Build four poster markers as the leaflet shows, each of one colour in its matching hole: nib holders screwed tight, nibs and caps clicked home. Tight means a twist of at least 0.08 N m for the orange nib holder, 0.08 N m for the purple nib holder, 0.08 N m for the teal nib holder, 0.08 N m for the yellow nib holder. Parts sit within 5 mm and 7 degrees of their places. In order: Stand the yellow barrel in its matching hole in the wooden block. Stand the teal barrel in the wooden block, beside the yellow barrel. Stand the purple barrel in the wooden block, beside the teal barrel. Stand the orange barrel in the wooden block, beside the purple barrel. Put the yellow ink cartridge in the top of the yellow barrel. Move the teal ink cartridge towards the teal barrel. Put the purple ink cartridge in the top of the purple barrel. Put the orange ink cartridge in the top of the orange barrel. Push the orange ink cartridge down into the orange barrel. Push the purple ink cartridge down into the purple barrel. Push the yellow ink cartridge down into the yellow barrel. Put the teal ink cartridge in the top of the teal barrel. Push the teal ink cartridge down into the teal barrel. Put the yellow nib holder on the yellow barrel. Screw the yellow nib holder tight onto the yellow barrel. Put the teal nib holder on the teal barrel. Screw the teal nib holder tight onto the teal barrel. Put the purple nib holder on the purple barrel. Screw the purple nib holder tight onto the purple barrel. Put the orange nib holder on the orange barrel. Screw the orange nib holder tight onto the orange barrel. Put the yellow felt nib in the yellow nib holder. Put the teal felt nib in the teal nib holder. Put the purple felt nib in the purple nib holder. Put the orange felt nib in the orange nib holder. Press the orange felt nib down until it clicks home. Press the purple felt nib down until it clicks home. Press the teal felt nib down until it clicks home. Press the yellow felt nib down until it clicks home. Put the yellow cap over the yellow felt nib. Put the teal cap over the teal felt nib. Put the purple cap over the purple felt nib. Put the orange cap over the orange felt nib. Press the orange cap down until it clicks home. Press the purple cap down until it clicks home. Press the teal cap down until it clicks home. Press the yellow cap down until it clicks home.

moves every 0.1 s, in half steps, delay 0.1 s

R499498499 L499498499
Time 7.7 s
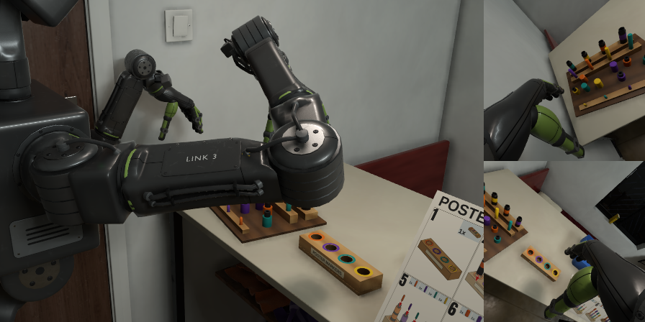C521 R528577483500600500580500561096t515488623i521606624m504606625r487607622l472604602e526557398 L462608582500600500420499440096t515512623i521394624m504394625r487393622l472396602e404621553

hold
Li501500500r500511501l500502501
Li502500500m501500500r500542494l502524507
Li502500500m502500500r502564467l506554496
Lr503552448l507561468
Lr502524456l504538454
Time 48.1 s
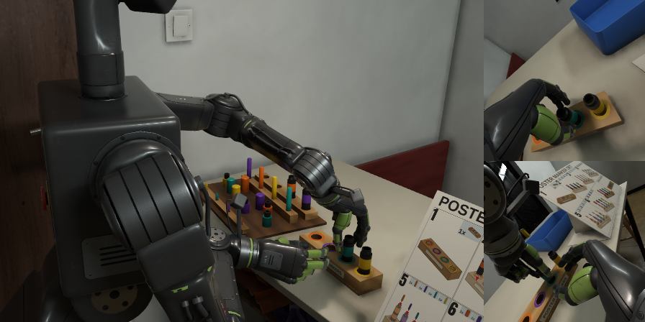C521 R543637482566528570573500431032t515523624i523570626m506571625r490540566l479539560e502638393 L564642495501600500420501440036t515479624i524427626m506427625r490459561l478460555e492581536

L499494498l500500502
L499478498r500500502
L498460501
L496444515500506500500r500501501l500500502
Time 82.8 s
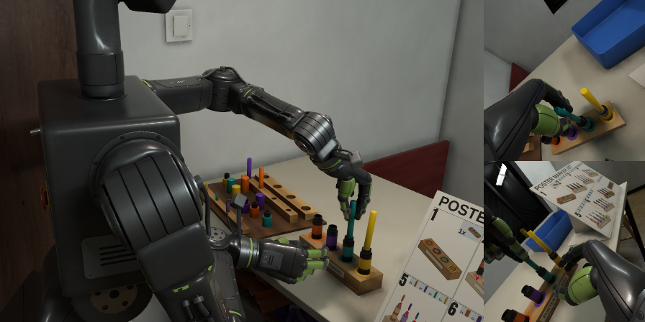C521 R543637482566528570572500431032t515523624i523570626m506571626r490540566l479539560e503637395 L564623495501600500416501446004t515463624i524445625m505444625r490458556l478458551e491566539

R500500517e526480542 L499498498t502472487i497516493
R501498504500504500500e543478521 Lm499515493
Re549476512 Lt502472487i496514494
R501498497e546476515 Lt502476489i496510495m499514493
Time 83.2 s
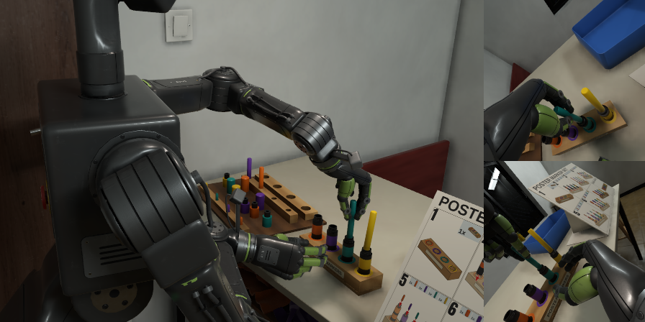C521 R543637485571528565568500426032t515523624i523570626m506571626r490540566l479539560e510632401 L564623495502600501416502446000t515460623i525449624m505443626r490457556l478458551e492566539

R500500507500506500500e522482526 Lt501494498i499500500m502507497
R500502517501514502500e494488541 Lt501510503i501495501m502495501
R497500514501512502500 L497480499499500498500t501512503i501494501m501494501
R498498504 L497460499t501513503i501493501m501493501
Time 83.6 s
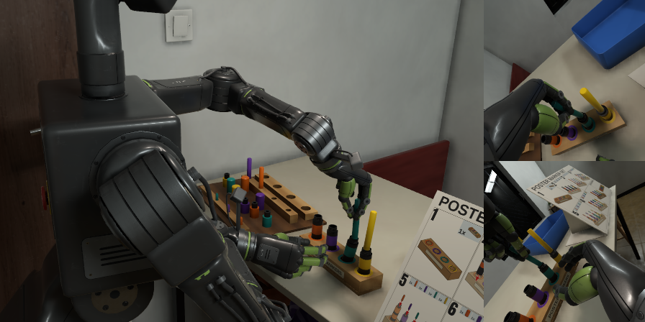C521 R543638488574528561563501422032t515523624i523570626m506571626r490540566l479539560e512629408 L564623495502600501416502446000t514457622i525448624m506443625r490457556l478458551e491566539

L495440506t500512502i501487501m501491500r500501502l501502502e492466510
L491426518t500509501i498486501m501492499r500502506l500501503e481456515
L477440547i497487500m501494498r500501505l501502506
L460468576i497492500r500501503l500501504
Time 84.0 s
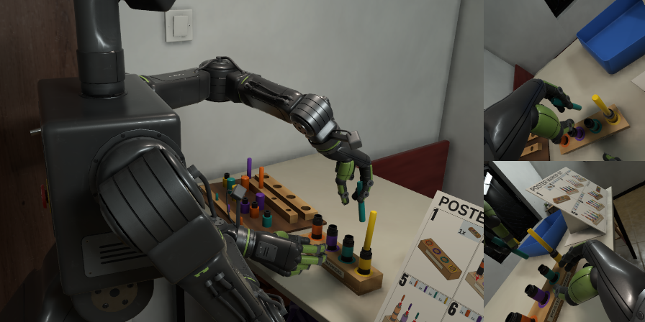C521 R543638488575528560562501422032t515523624i523570626m506571626r490540566l479539560e511630408 L562611498503600500415502447024t515471624i527434625m506430626r490459560l478459553e486559543

R498496501 L453484595i496495500m502502498r500500502
L451494599499500503500i495498501m502505499r500500502l500500502
L453498595i495499501m502507499r500500502e412496541
L454498592i495501501m502508499r500500502
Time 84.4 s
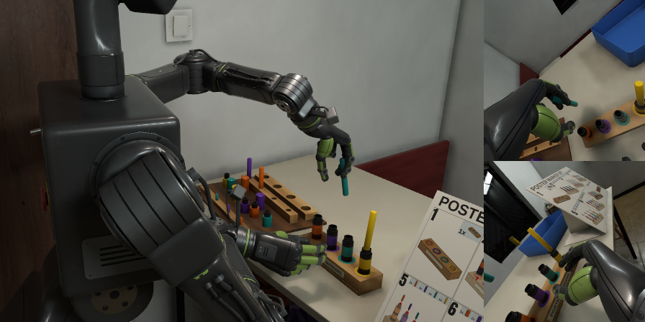C521 R543638488575528560562501422032t515523624i523570626m506571626r490540566l479539560e511630408 L552608519501600500416501446029t515472624i525429625m505427625r490459563l478460557e468559554

L453500595i495502500m502509498r500500502l500500502
L453504595m502509498
L453506595i496502500r500501501
L453506595501500502500m503507499r500501501
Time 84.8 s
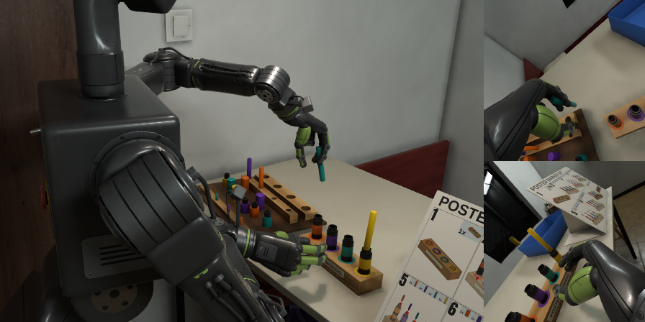C521 R543638488575528560562501422032t515523624i523570626m506571626r490540566l479539560e511629408 L542609539501600500415501447026t515473624i524432626m504432625r490459565l478461559e449561559

L453506595i496501500m503507499
L453506595e430500500
L452508593m504507498
L454510592
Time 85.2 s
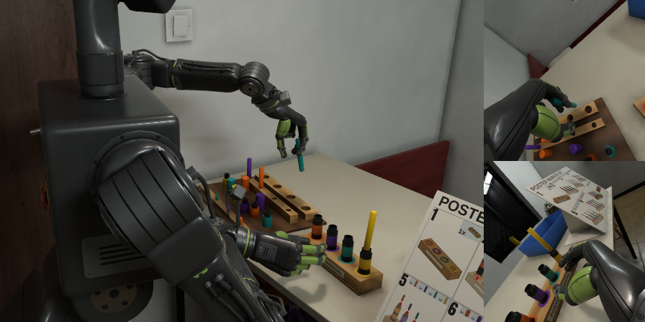C521 R543638488575528560562501422032t515523624i523570626m506571626r490540566l479539560e511629408 L533611561501600500415500447024t515473624i524433626m504433626r490460566l478460560e434561559

L453514595
L453514595i496501499m504506498
L454516592501500502500
L454520592m505506498
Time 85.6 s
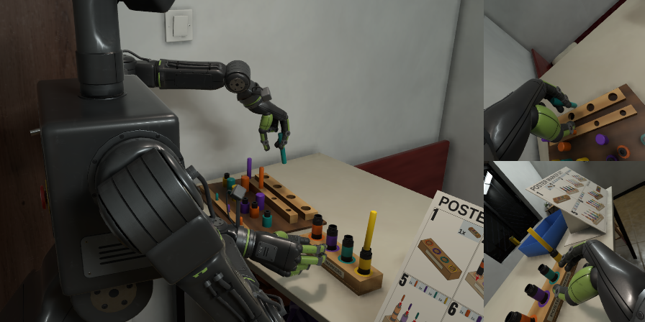C521 R543638488575528560562501422032t515523624i523570626m506571626r490540566l479539560e511629408 L523615581501600499415500447024t515473624i524434625m505433626r490460566l478460560e425563558

L455524591
L456528588500500500500
L459536581i495498500m505507497
L464544568
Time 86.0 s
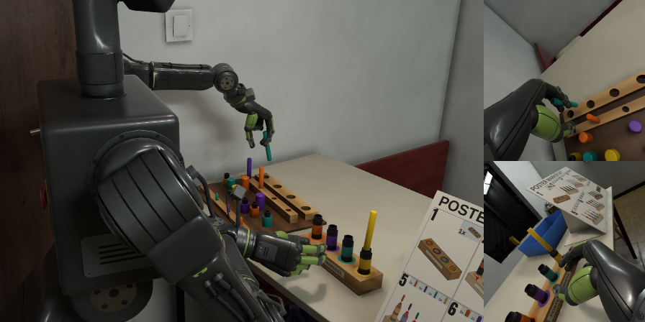C521 R543638488575528560562501422032t515523624i523570626m506571626r490540566l479539560e511629407 L513621601500600499415500447023t515473624i525435625m505433626r490460566l478460560e424564558

L476544543501500502500
L491538518
L498522504i494498501
Li493498501m505508497
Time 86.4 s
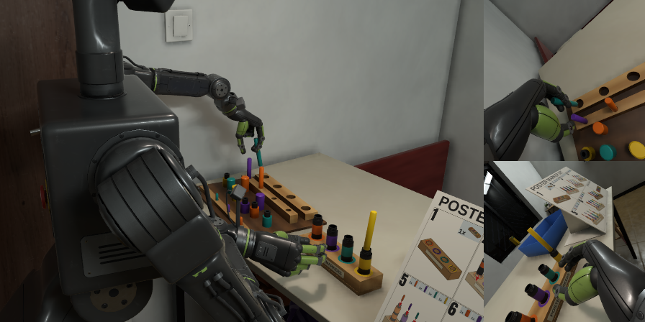C521 R543638488575528560562501422032t515523624i523570626m506571626r490540566l479539560e512629407 L509630610499600499415499447024t515472624i525434625m506432625r490460566l478460560e426566558

Lm505509497
Li493499500
hold
Li492499500
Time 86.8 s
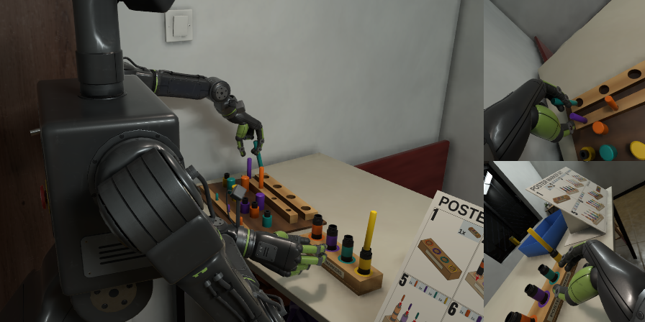C521 R543638488575528560562501422032t515523624i523570626m506571626r490540566l479539560e512629407 L509630610499600499415499447025t515472624i525434626m506432626r490460566l478460560e426566558

Lm504510497
L501496494
Li492499499m504511496
hold
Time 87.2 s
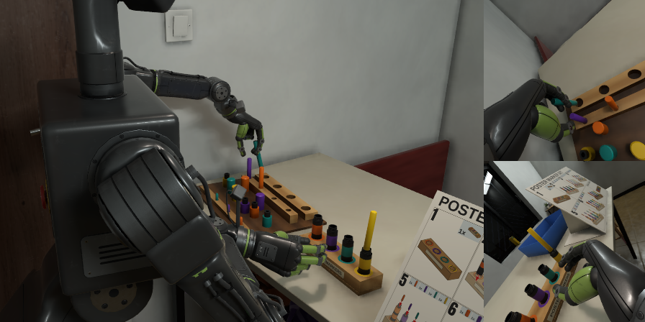C521 R543638488575528560562501422032t515523624i523570626m506571626r490540566l479539560e511629407 L509630610499600499415499447024t515472624i525434626m506432626r490460566l478460560e426566558

hold
Li491499500
L499498498i491498500
L499506498
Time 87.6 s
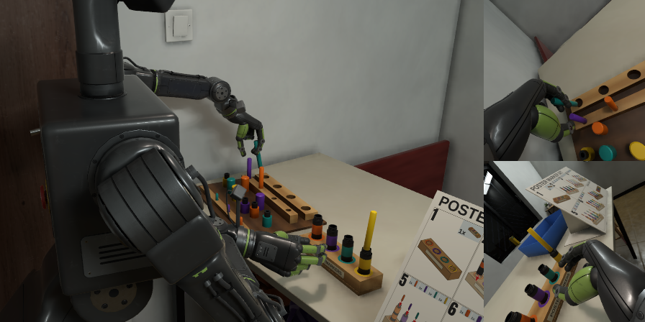C521 R543638488575528560562501422032t515523624i523570626m506571626r490540566l479539560e511629407 L509630610499600499415499447024t515472624i525434625m506433625r490460566l478460560e426566558

L498516497
L498520497m505511496e507498503
L499520498i490498500
L501522497502498499500
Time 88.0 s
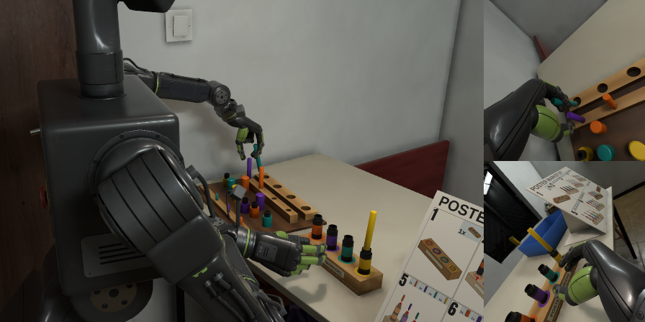C521 R543638488575528560562501422032t515523624i523570626m506571626r490540566l479539560e511629407 L509634610499600499415499447024t515472624i525434625m506433625r490460566l478460560e427566558

L499528496
L499530496500500500500
L499526498t500495500i495504500m503511498
L495528496i498503501m501506500
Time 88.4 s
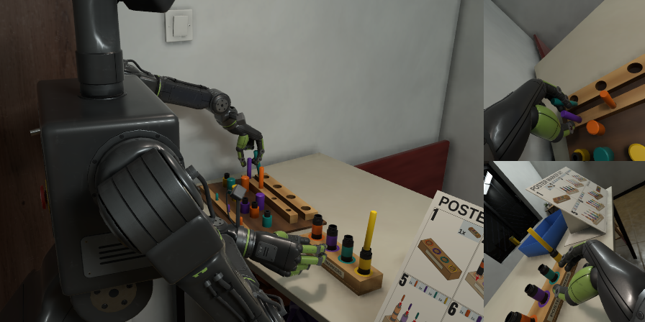C521 R543638488575528560562501422032t515523624i523570626m506571626r490540566l479539560e511629407 L510639610501600500416501446022t515472624i524436625m506435625r490460566l478460560e428567559

L495530496t500495500i499503501m501499501
Lt500495500i499504500m501497500
Lt500495500i499506500
Lt500495500i499506500
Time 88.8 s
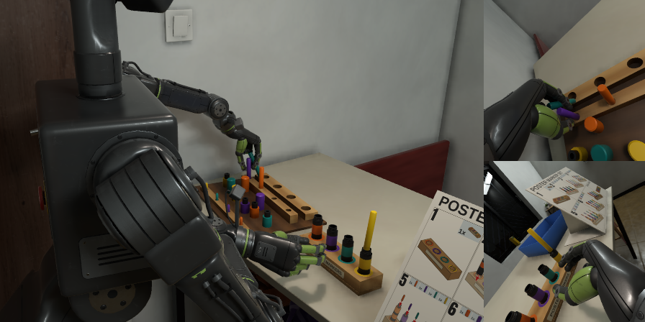C521 R543638488575528560562501422032t515523624i523570626m506571626r490540566l479539560e511629408 L509643610500600500416500446014t515466625i524442625m505433626r490460566l478460560e429568559

Lt500499500i499500500m501503499
Lt501494498i498503498m501506498r500500499l501500499
Lt502488495i498505497m501509497r500500497l501500497
Lt502485494i498507497m500511496
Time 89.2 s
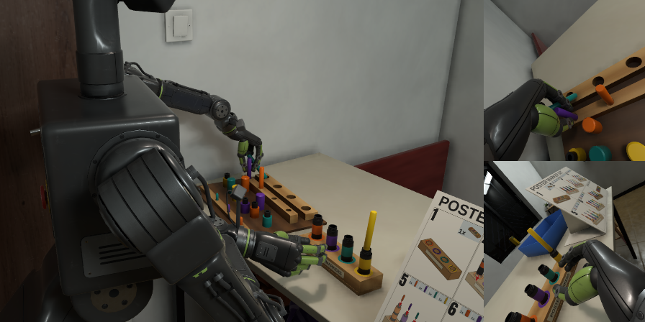C521 R543638488575528560562501422032t515523624i523570626m506571626r490540566l479539560e512629407 L509643610500600500416499446011t514464624i524443625m505432626r490460565l479460559e429568559

Lt503487495r500500497
Lr500500497l500500498
L499492498t504491497i498506498m501507497r500500497l500500498
L499476498t504493498i498505498m501505498r500500497l501499498
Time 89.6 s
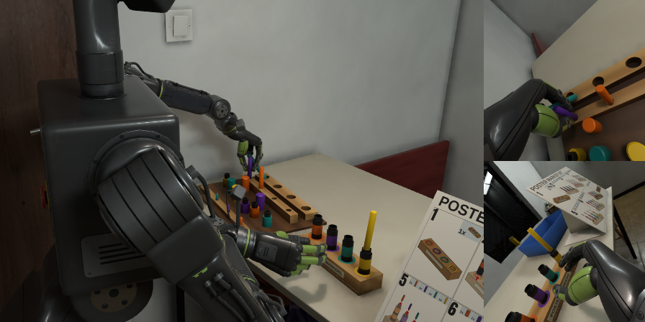C521 R543638488575528560562501422032t515523624i523570626m506571626r490540566l479539560e511629407 L509643610500600499416499446007t513461623i524444625m505435625r490460561l479460556e429568559

L498454497r500500497l501499498
L498426497t502493498l500499498
L502406492i499504499r500499498l500500498
L512406468i500501500m501505498l500500498
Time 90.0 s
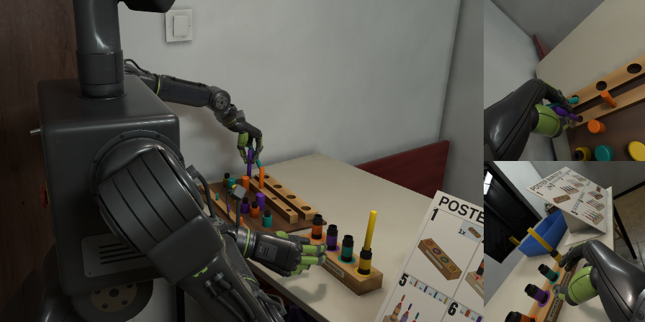C521 R543638488575528560562501422032t515523624i523570626m506571626r490540566l479539560e511629407 L509632610500600500416500446003t515459623i523447624m505435625r491460559l479459553e426565558

L524422440500498500500t500495498m501506498r499499498l500499498
L537444419t500493498r499499499
L542460406500498500500t501492497i499501499m500507497r499499499
L543472400500498500500t501491497i499502499m500508497r500498499
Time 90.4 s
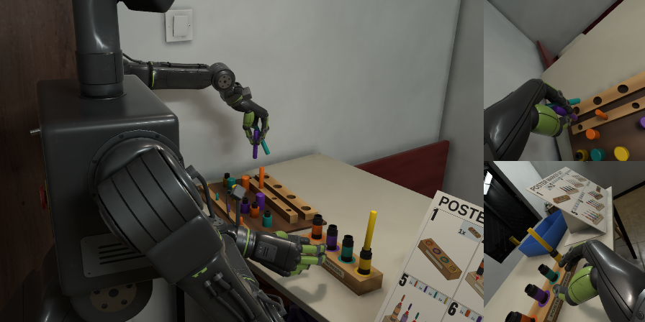C521 R543638488575528560562501422032t515523624i523570626m506571626r490540566l479539560e511629407 L515617597500600500416500445002t515459623i524448624m505435625r490459557l478458551e424563558

L543480400500498500500
Re498500501 L545484399t500491497e529492504
L546486396500498500500m501508497e538490506
L546488396m501509497
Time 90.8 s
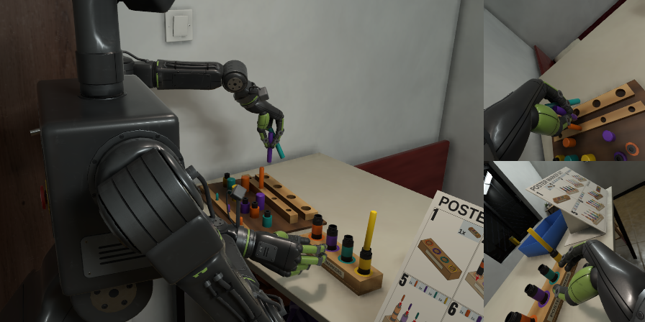C521 R543638488575528560562501422032t515523624i523570626m506571626r490540566l479539560e511629407 L525614576500600500417500444001t515458623i523448623m505436625r490457556l478458551e429562559

L544492397498498501500
L544494397
L546496396500498500500
L544498397500498500500e572494495
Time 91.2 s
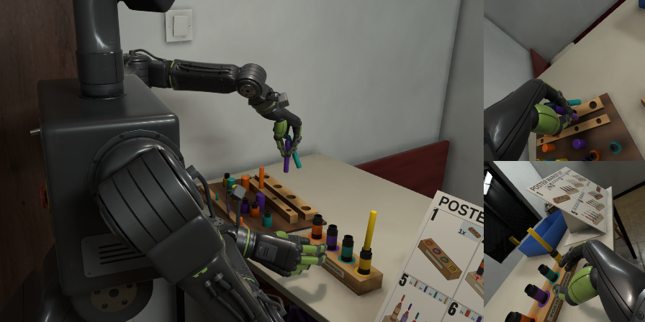C521 R543638488575528560562501422032t515523624i523570626m506571626r490540566l479539560e511629408 L535612554499600500418499443000t516457623i523450623m506435625r490457556l478458551e443562559

L544500397499498498500i500499501m500511496e578490490
L545500399500498500500
L545504399500498500500t498493497i500498501m500510496
L546506396500498500500t498495498m500509497
